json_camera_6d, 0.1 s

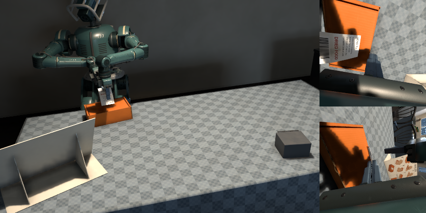R -336 -111 1810, 44 79 -43, 13 -54 -83, 0. L -287 -52 1706, 7 90 44, 34 40 -86, 0. Base. Camera 853, -6 -90 -44
{"right": {"position": [-0.336, -0.111, 1.810], "rotation": [0.888, -0.310, 0.339, 0.131, -0.535, -0.834], "gripper": 0.000}, "left": {"position": [-0.287, -0.052, 1.706], "rotation": [0.940, -0.204, 0.275, 0.336, 0.395, -0.855], "gripper": 0.000}, "base": [0.000, 0.000, 0.000]}

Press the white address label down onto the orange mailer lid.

{"right": {"position": [-0.336, -0.111, 1.810], "rotation": [0.888, -0.310, 0.339, 0.131, -0.536, -0.834], "gripper": 0.000}, "left": {"position": [-0.286, -0.052, 1.705], "rotation": [0.940, -0.204, 0.275, 0.336, 0.395, -0.855], "gripper": 0.000}, "base": [0.000, 0.000, 0.000]}
